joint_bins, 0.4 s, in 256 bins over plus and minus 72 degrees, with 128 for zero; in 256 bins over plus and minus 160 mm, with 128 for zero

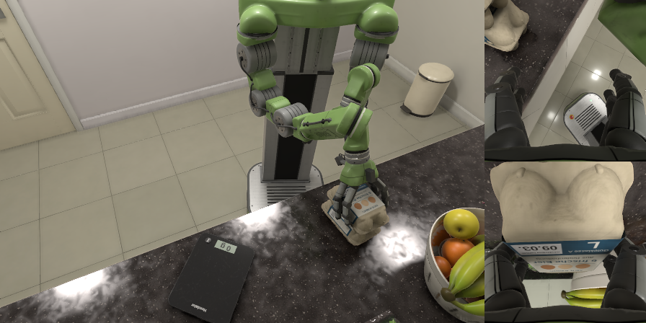R joints -27 29 61 44 130 134 42, 630 77 114, 43 20 -88, -42 91 1, 110, tips 18 -64 147, 18 62 148, -18 62 148, -18 -62 148. L joints -21 -46 84 112 129 151 -163, 380 31 83, 46 -39 -80, -64 -77 0, 126, tips 18 74 147, 18 -74 147, -18 -74 147, -18 74 147. Torso joints 587. Camera 1111 -242 860, -66 -1 -75, 0 100 -1

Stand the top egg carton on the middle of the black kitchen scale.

128 128 127 129 129 127 129 212 128 131 128 128 126 128 128 126 128 128 130 128 128 128 128 128 128 128 128 255 128 128 128 128 128 128 128 128 128 128 128 128 128
